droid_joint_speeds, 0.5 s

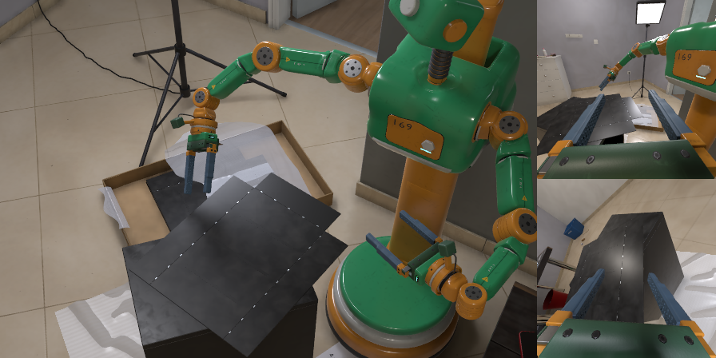R joints 54 86 -105 53 16 56 -70, 371 -444 721, 75 37 -56, -9 -77 -63, 80. L joints 67 32 -57 48 -31 103 -85, 372 57 907, -38 -92 -7, -92 37 8, 80. Torso joints 637. Camera 1278 340 2093, -56 -36 -75, -53 85 0

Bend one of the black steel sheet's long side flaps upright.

[-0.18, -0.19, -0.04, -0.18, 0.28, 0.05, -0.16, 0.00, 0.00, 0.00, 0.00, -0.01, 0.00, 0.00, 0.00, 0.00, 0.000]
